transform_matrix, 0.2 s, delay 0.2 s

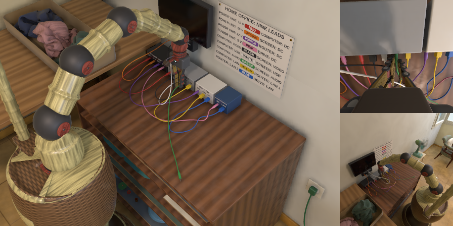R 736 105 742, -1 -1 -100, 0 -100 1, 8. Base. Camera -301 -990 2063, 46 53 -71, 73 -68 -2
matrix: 1.000 -0.005 -0.013 0.736 -0.005 -1.000 -0.007 0.105 -0.013 0.007 -1.000 0.742; gripper: 0.008
base: 0.000 0.000 0.000

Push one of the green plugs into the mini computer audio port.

matrix: 1.000 -0.005 -0.006 0.749 -0.005 -1.000 -0.007 0.105 -0.006 0.007 -1.000 0.745; gripper: 0.004
